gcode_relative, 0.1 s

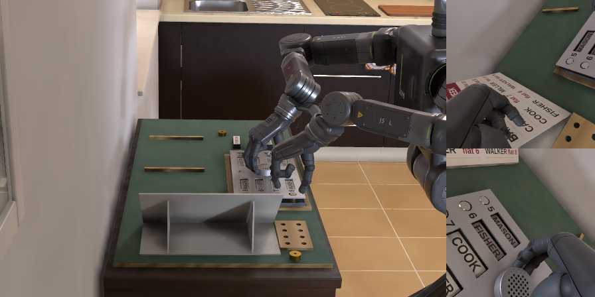R 426 -13 55, 0 0 -100, 93 37 0, 44, tips 16 17 124, 24 76 125, 7 76 125, -10 43 56, -22 42 51. L 403 301 145, 0 0 -100, -91 42 0, 25, tips 15 -19 124, 15 -74 125, 6 -43 74, -10 -40 66, -22 -39 60. Base. Camera 607 1761 804, -4 -93 -37, -100 3 3

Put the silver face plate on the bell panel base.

T1 G91 G1 X-0.5 Y0.3 Z-0.6 A-0.1 B0.1 C-0.5 S29.2
